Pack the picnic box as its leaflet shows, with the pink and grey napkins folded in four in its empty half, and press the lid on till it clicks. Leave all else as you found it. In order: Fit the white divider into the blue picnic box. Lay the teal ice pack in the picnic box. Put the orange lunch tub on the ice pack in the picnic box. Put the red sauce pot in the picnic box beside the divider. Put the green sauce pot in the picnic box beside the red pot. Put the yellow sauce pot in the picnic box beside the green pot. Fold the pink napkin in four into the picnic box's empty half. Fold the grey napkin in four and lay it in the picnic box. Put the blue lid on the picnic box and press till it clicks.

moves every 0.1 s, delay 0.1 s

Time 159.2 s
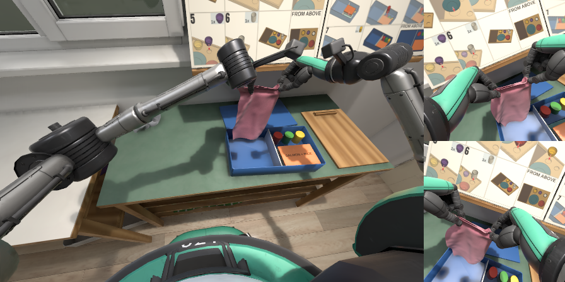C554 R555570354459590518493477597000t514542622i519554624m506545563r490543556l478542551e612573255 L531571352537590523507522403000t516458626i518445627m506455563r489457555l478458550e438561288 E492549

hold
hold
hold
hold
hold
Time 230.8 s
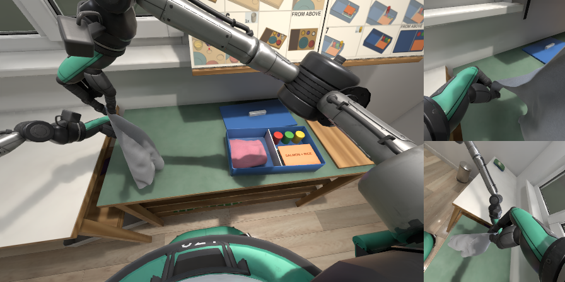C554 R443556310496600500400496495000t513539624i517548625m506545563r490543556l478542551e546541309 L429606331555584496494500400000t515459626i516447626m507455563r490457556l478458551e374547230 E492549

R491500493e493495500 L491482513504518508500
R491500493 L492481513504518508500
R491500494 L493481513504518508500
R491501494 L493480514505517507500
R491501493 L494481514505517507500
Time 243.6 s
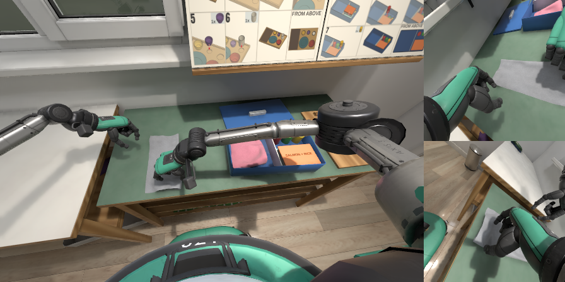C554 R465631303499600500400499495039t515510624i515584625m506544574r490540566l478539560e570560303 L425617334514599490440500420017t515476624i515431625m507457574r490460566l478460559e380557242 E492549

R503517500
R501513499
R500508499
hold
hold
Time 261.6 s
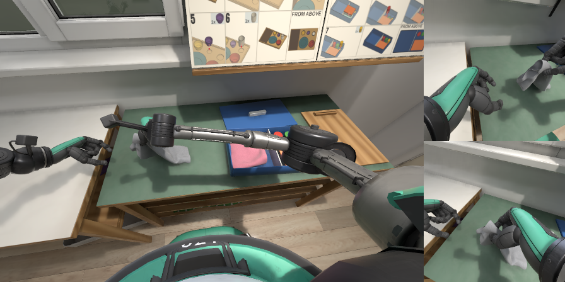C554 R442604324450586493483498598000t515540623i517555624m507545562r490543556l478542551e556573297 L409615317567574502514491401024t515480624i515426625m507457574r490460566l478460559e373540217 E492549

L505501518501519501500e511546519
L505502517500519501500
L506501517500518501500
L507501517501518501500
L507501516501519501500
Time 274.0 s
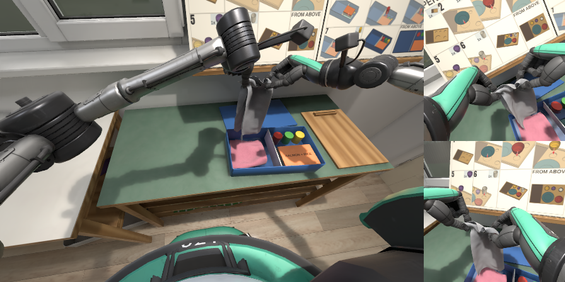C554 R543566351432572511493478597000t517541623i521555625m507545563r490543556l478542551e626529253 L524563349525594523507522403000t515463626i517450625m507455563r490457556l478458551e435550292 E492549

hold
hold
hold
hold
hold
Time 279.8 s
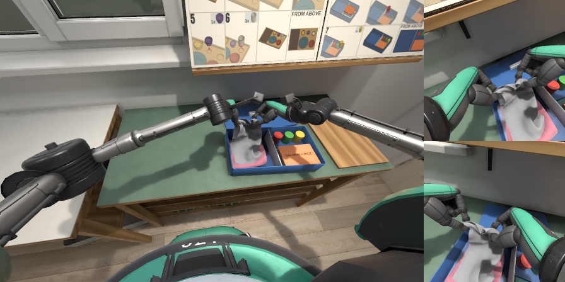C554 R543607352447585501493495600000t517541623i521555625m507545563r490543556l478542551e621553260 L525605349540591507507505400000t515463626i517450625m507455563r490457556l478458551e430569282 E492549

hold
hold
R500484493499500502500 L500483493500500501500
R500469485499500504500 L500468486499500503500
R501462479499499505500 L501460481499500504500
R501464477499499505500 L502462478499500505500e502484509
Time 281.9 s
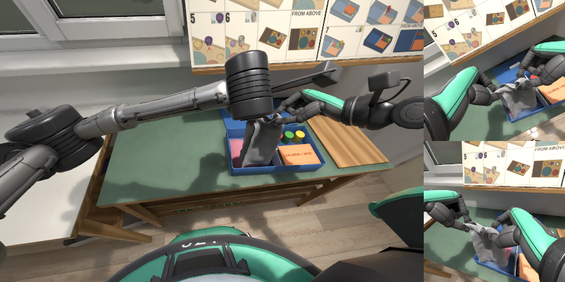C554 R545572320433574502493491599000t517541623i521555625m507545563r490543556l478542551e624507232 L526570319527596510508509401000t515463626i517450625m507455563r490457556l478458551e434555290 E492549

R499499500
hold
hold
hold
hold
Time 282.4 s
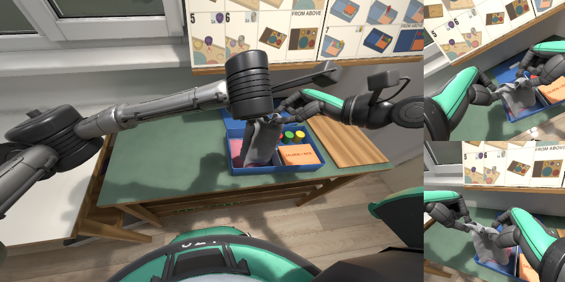C554 R545572321433574501493491599000t517541623i521555625m507545563r490543556l478542551e624507232 L526570319527596510508508401000t515463626i517450625m507455563r490457556l478458551e434555290 E492549

hold
hold
hold
hold
hold
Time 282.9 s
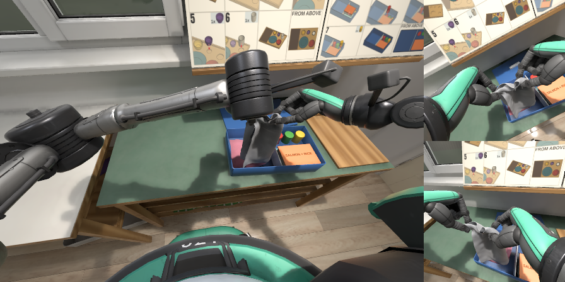C554 R545572321433574501493491599000t517541623i521555625m507545563r490543556l478542551e624507232 L526570319527596510508508401000t515463626i517450625m507455563r490457556l478458551e434555290 E492549

R500505501 L500505500
R500511502 L500511502
R500513506 L500513506
R500512510 L500511510
R499510514 L499510514
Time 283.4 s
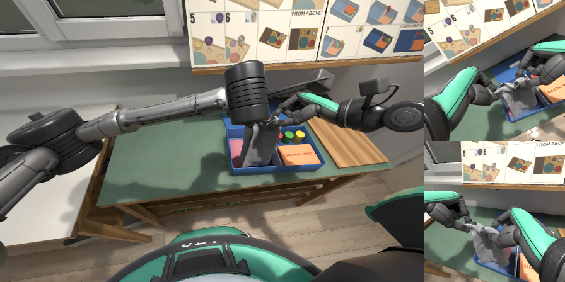C554 R545576322433574501493491599000t517541623i521555625m507545563r490543556l478542551e624508235 L526574320527596510508508401000t515463626i517450625m507455563r490457556l478458551e433556289 E492549

R499509517499500500500 L498509517499501500500
R499509519498501499500 L497509520498500499500
R499509521498501498500e496497527 L498509521497500498500
R498512522497500497500e496501529 L498512522497500497500
R499515523497500496500e500515525 L498515523498500497500
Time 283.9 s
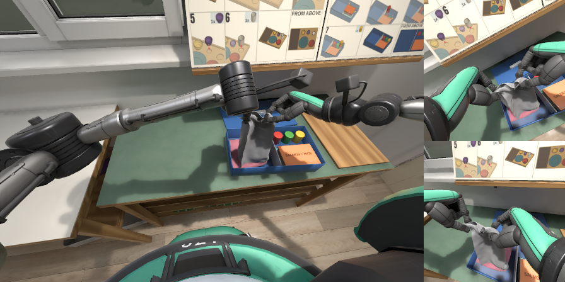C554 R544581331434575500493494600000t517541623i521555625m507545563r490543556l478542551e624509248 L525579329528596507507505400000t515463626i517450625m507455563r490457556l478458551e432558288 E492549

R499518522498500495500e505538517 L498518522498500497500
R500520522499501495500e509567506 L499521521498500496500e499505498
R502520519500501496500e504588496 L499521518500500496500
R502520516500502497500e496583493 L499520515501500496500
R499520514501501497500 L499521513501500497500
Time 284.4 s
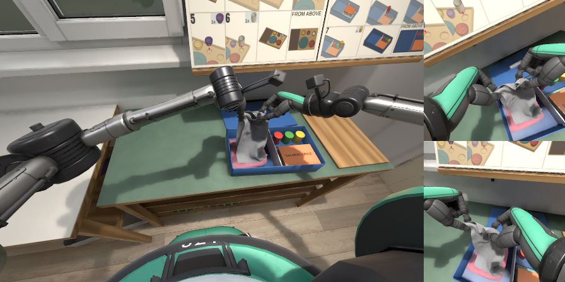C554 R544591342440580496492499600000t517541623i521555625m507545563r490543556l478542551e626536254 L525589341534594504507501400000t515463626i517450625m507455563r490457556l478458551e430561287 E492549

R497522514502500496500 L498523513501500497500
R497525514502500495500 L498526513502500497500
R498527514503500495500 L498528512503500497500
R499523512503500496500 L499524510503500497500
R499513506 L500513505
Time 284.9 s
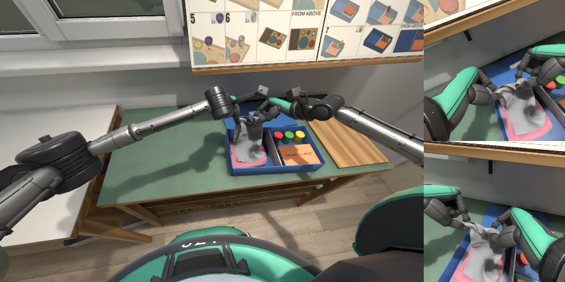C554 R543604350445584499493496600000t517541623i521555625m507545563r490543556l478542551e620560256 L525602348539592506507503400000t515463626i517450625m507455563r490457556l478458551e430567284 E492549

hold
hold
hold
L500500500
hold
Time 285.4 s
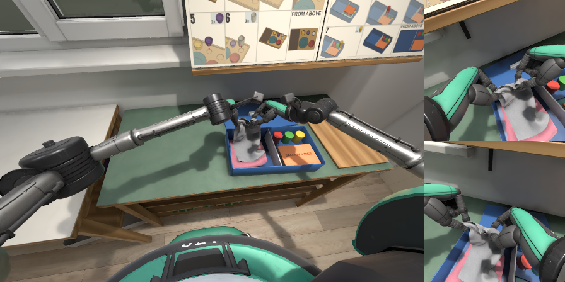C554 R543607352447585500493495600000t517541623i521555625m507545563r490543556l478542551e618563257 L525605349540591507507505400000t515463626i517450625m507455563r490457556l478458551e430568283 E492549

hold
hold
R502509496499500499500 L502509495499500501500
R505517491499500498500 L504518490
R506520485498500498500 L506522485498500501500
R506518481498500498500 L506520481e502507495
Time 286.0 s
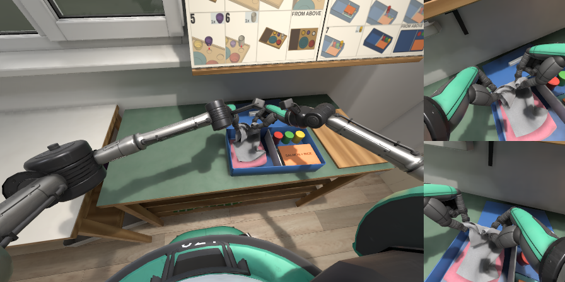C554 R544612349448586499493496600000t517541623i521555625m507545563r490543556l478542551e618563255 L526610347539592506507504400000t515463626i517450625m507455563r490457556l478458551e431570282 E492549

R505517480 L506519479499500500500
R504515481499500499500 L505518479499500500500
R504515483499500498500 L504518481498500500500
R503514485499500498500 L503516484499500499500
R502513485499500499500 L503515484499500499500
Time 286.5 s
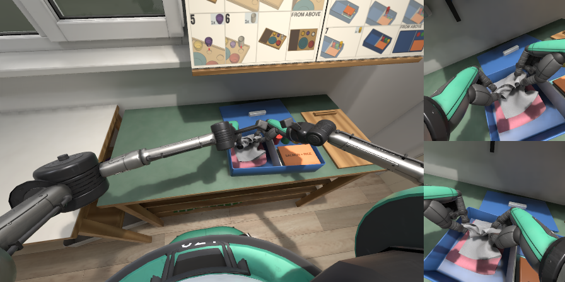C554 R547621340451587498493499600000t517541623i521555625m507545563r490543556l478542551e621559251 L528620337539592504507501400000t515463626i517450625m507455563r490457556l478458551e431575279 E492549

R503512486 L503514485499500499500
R502508491 L502508491
L500503497
hold
L500500500
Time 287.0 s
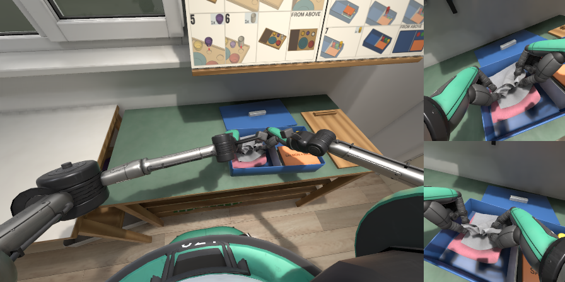C554 R548625335451587497493500600000t517541623i521555625m507545563r490543556l478542551e622557248 L529625332540592503507500400000t515463626i517450625m507455563r490457556l478458551e431579276 E492549

Lt502476491
R500499498t499510496i498487494m500500503r500499502l500499501 L500499498t501483493i502513494m500501502r500501502l500501501
R500499496t499501499i497496498m500499506r500499504l500499503 L500499496t500489497i501505498m500501506r500501504l501503503
Rt499489501i497508500m500499510r500497507l501497506 L500500497t500501499i499493500m500502508r500503507l501502507
Rt500481501i497517500m500499508r500498507l501498507 Lt500508499i499486500m500501508r500502507
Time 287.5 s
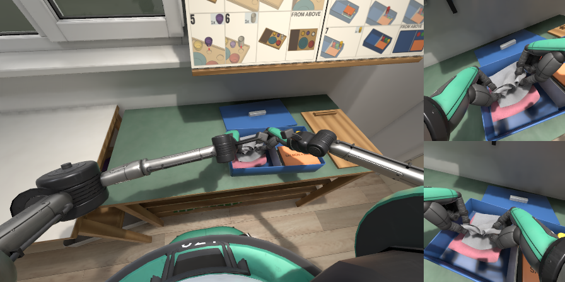C554 R548625334451587497493500600000t515540623i517555625m507544567r490542559l478540553e623557248 L529625331540592503507500400000t515462625i517448626m507456567r490458559l479461553e431579275 E492549

Rt500478501i497522501m500500505r500499505 Lt500517499i498479499m500500506r500501505l500500504
Rt499487500i498513500 Lt500518499i499480499m500500502l500500502
Rt500495500i500504500r500500502 Lt500511500i500489500m499499501r500500502
Rr500500501
R500500500 Li500500501
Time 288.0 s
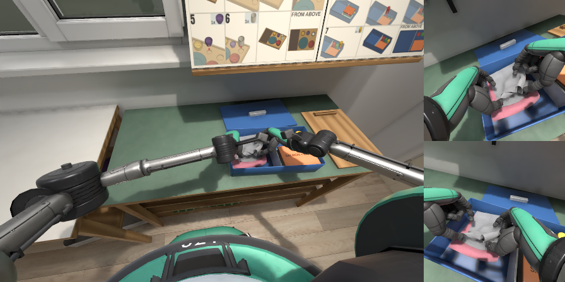C554 R548625334451587497493500600026t515519624i515575625m507544574r490540566l479539559e623557248 L529625331540592503507500400025t515480624i515425625m506457574r490460566l479461559e431579275 E492549

Rt500501500
hold
R500499499 L500499498
R501498493 L500498493i500501500e497499501
R502495487 L500495487
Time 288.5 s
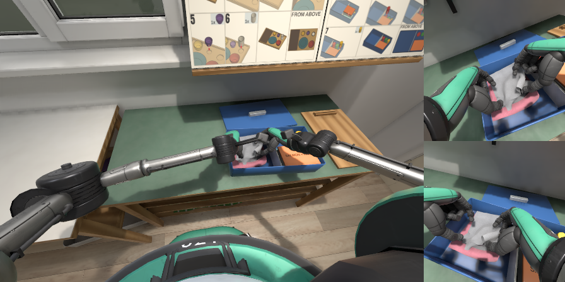C554 R548625334451587497493500600025t515519624i515574625m507544574r490540566l479539559e623556248 L530625330540591503507500400025t515481624i515425626m506456574r490460566l479461559e431579275 E492549

R503486488 L500485488
R503476492e508468501 L498476491
R504472495e505478495 L495472495
R505473497499500500500 L492474496
R508476499501500495500 L483477496500504503500
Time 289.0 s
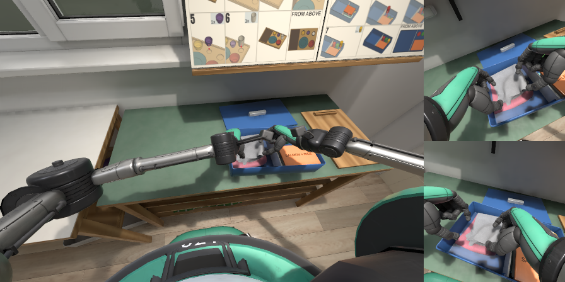C554 R550615329451587497493500600024t515519624i515574625m507544574r490540566l479539559e626545246 L528615325540591503507500400025t515481624i515425626m506456574r490460566l479461559e428577276 E492549

R509480500503500489500 L471483495501510508500e472482503
R510485501505501485500 L462488494502514510500e464478500
R512488502506501483500 L458492493502515511500
R514489502506501483500 L456495492502515512500
R514489502506501482500 L456495492502515512500
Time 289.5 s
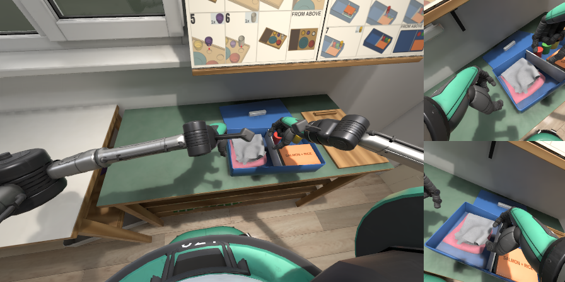C554 R556607330472596504493494600024t515519624i515574625m507544574r490540566l479539559e626548239 L510608322526597500487503401025t515481624i515425626m506456574r490460566l479461559e413569276 E492549

R514490502506502482500 L456495492501515511500
R514490502506501483500 L455495493501515511500e465475484
R510493501504501488500 L455495493502515511500e467474482
L456495492502514511500
L469496494501510508500
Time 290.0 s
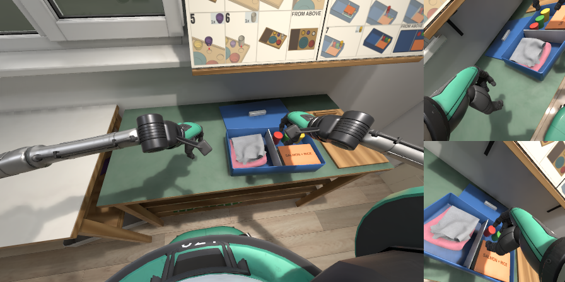C554 R563602331498599514493486599024t515519624i515574625m507544574r490540566l479539559e626548239 L486605318505600500461502408025t515481624i515425626m506456574r490460566l479461559e394557267 E492549

R500500500 L487498498500505504500
hold
hold
L500500500
hold
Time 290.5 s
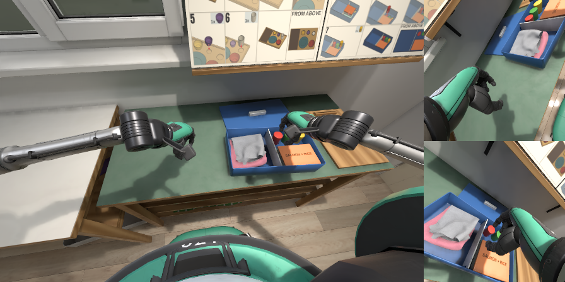C554 R563602331499599514493486599024t515519624i515574625m507544574r490540566l479539559e626547239 L480605317500600500454500411025t515481624i515425626m506456574r490460566l479461559e389553263 E492549

Ri500501500
Rt500495501i500506501m499500507r500500502
Rt500485502i502514502m498508528r499500519l501498509
Rt500475500i504524500m498534546r498513543l500504531
Rt500475498i505521499m498555541r495551552l496531547
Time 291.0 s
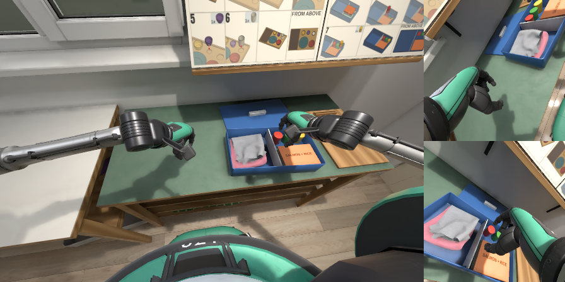C554 R563602331499599514493486599041t515509626i516585627m505546594r490538578l480537565e626547240 L480605317500600500454500411025t515481624i515425626m506456574r490460566l479461559e389553263 E492549

Rt500483497i504516497m499548521r498562534l492561533
Rm500530504r500550510l491560510
Rm500514499l497535494
Rm500507500r500509499l500512495
R500501505501499500500t500503501i500498500m500494500r500497499l502488505
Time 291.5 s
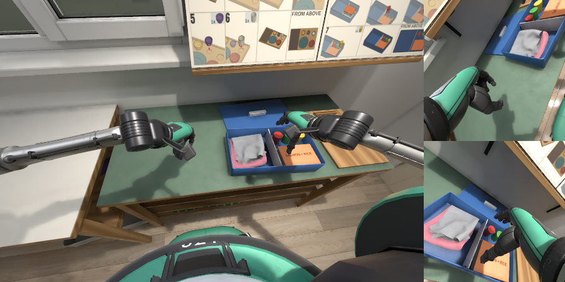C554 R563602331499599514493486599096t515488623i521602625m504605625r488604622l471602603e626547240 L480605317500600500454500411025t515481624i515425626m506456574r490460566l479461559e389553263 E492549

R498506523502498500500t500509501i500493500m500488500r500489500l501493504e502472532
R497510541503497500500t500511501i500492500m500488500r500489500e498444560
R498511549503497500500t500512500i500494499m500489500r500488500l500497501e488434570
R498511549504497500500t500511500i500492499m500488500r500489500l500490502
R496510548504497501500t500512500i500491500m500488500r500489500l500491502
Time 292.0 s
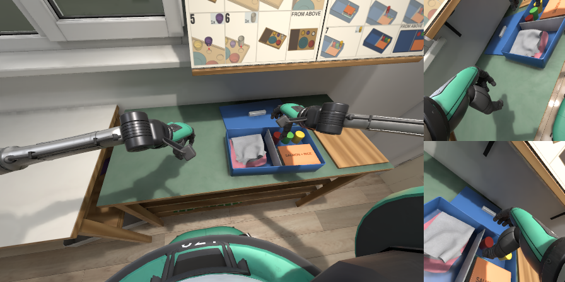C554 R563607348498598517489483598074t515502624i521592626m504590625r488590622l472593608e624529260 L480605317500600500454500411025t515481624i515425626m506456574r490460566l479461559e389553263 E492549

R495511547504496501500t500512500i500490500m500488500r500488500l500490501
R495512547504496501500t500511500i500489500m500489500r500488500l500488500e470490543
R496514546504497501500t500510500i500489500m500495500r500495500l500495500e468495541
R496517543t500503500i500495500m500496500r500496500l500496500e468501537
R495518538t500503500i500496500l500498500e470508531 Le500499499
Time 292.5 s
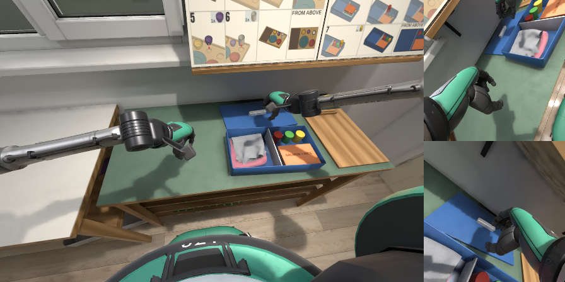C554 R560613372496597523483477596041t515518624i521575626m504574625r488575622l472578609e609519285 L480605317500600500454500411025t515481624i515425626m506456574r490460566l479461559e389553263 E492549

R496519531501500500500t501500500m500499500e469508528
R496518527t501507499i500494499m500498499e459498529
R497513519t500501500i500498500m500499500e461496525
R498506509501500500500t500501500i500501500e478496512
R500500502m500501500e494498503
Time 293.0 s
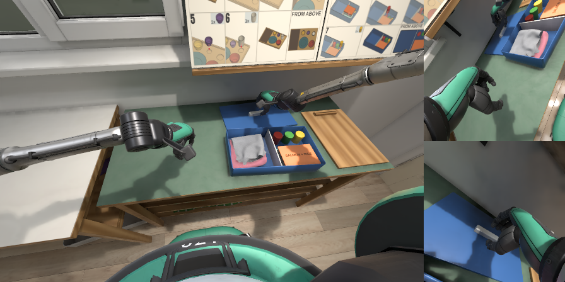C554 R558622386496597523483476596034t515522624i521570625m504572625r488573622l472575609e590519300 L480605317500600500454500411025t515481624i515425626m506456574r490460566l479461559e389553263 E492549

hold
hold
hold
hold
R500501500
hold
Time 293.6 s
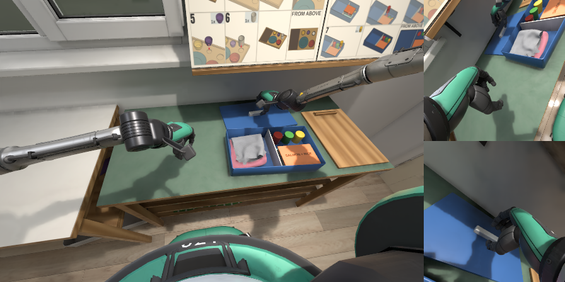C554 R558622387496597524483476595036t515521624i521573626m504573625r488573622l472575609e588519301 L480605317500600500454500411025t515481624i515425626m506456574r490460566l479461559e389553263 E492549

hold
hold
R499502505499499500500e484496507
hold
hold
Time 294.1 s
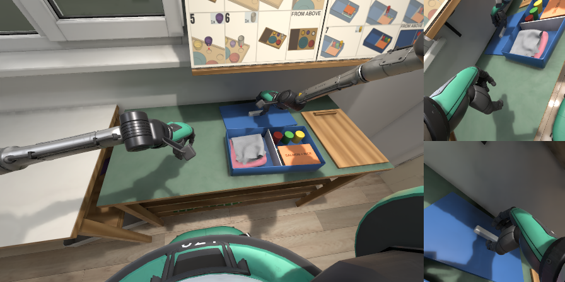C554 R558623388495597523482477596036t515521624i521573626m504573625r488573622l472575609e586519302 L480605317500600500454500411025t515481624i515425626m506456574r490460566l479461559e389553263 E492549

R500500500
hold
hold
L500499500
R500499500
R500498500e500499500 L500498500e499503503
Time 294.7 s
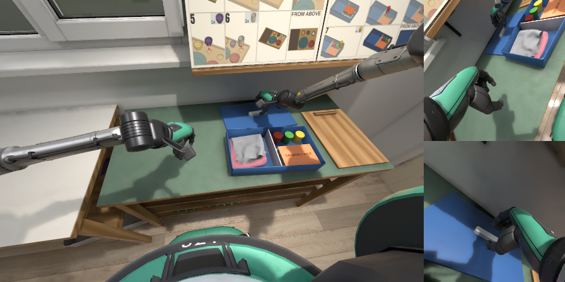C554 R558623388496597523482477596036t515521624i521573626m504573625r488573622l472575609e584518303 L480605317500600500454500411025t515481624i515425626m506456574r490460566l479461559e389553263 E492549

Re501499500 Le498508505
Re501500500 Le498512506
Re501499499 Le498512506
Re501500499 Le498513507
R499499500e501501499 Le498513507
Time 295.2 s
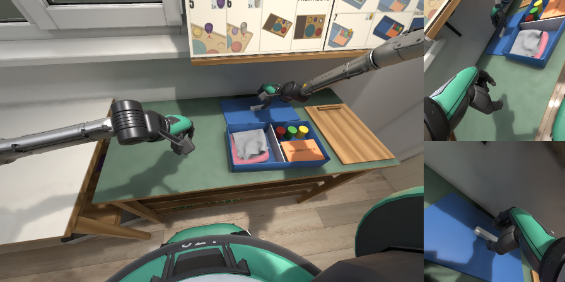C555 R558616386496597523482477596036t515521624i521573626m504573625r488573622l472575609e585511300 L481598314500600500454500411025t515481624i515425626m506456574r490460566l479461559e389550263 E492549

R500500500e501502499 L500500500e499512506
Re500501499 Le499509505
R500500500 L500500500
hold
hold
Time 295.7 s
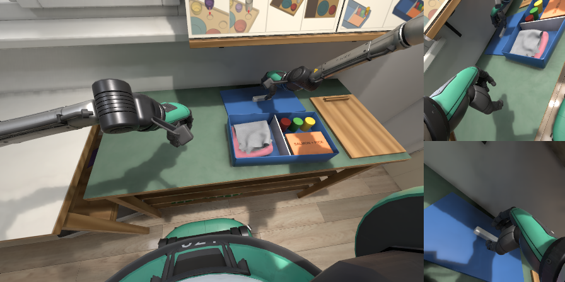C557 R559607382496597523482477596036t515521624i521573626m504573625r488573622l472575609e586503296 L481589311500600500454500411025t515481624i515425626m506456574r490460566l479461559e388547262 E492549

hold
R500501499
hold
R500502502
R498508510498499499500
